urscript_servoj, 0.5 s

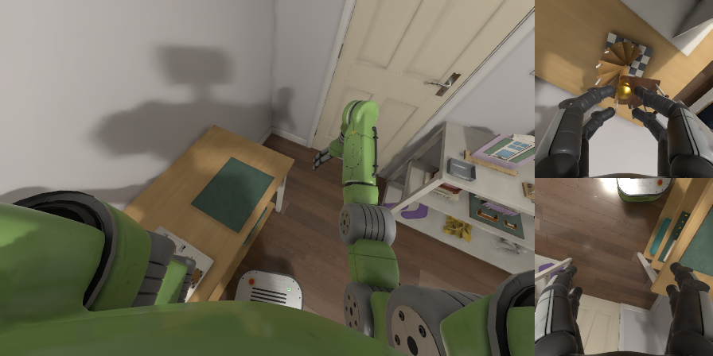R joints -2 6 71 34 123 144 36, 568 -177 277, 0 0 -100, 0 100 0, 126, tips 18 -74 147, 18 74 147, -18 74 147, -18 -74 147. L joints 93 7 43 67 120 148 38, 56 674 228, -1 7 -100, -98 -19 0, 26, tips 19 21 147, 18 -21 147, -18 -21 147, -18 21 146. Torso joints 840. Base. Camera 101 14 872, 53 9 -85, 17 -99 0
servoj([-0.0385, 0.1028, 1.2365, 0.5918, 2.1542, 2.5046, 0.6217]) # right
rq_move(0) # right
set_thumb([0.018, -0.074, 0.147]) # right
set_index([0.018, 0.074, 0.147]) # right
set_middle([-0.018, 0.074, 0.147]) # right
set_ring([-0.018, -0.074, 0.147]) # right
servoj([1.6202, 0.1154, 0.7437, 1.1733, 2.0866, 2.5798, 0.6598]) # left
rq_move(203) # left
set_thumb([0.019, 0.021, 0.147]) # left
set_index([0.018, -0.021, 0.147]) # left
set_middle([-0.018, -0.021, 0.147]) # left
set_ring([-0.018, 0.021, 0.146]) # left
set_torso([0.840])
set_base([0.000, 0.000, 0.0000])

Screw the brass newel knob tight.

servoj([1.6192, 0.1776, 0.6048, 1.2851, 1.8253, 2.8064, 1.5819]) # left
rq_move(204) # left
set_index([0.018, -0.020, 0.147]) # left
set_ring([-0.018, 0.020, 0.147]) # left
set_base([0.000, 0.000, 0.0003])
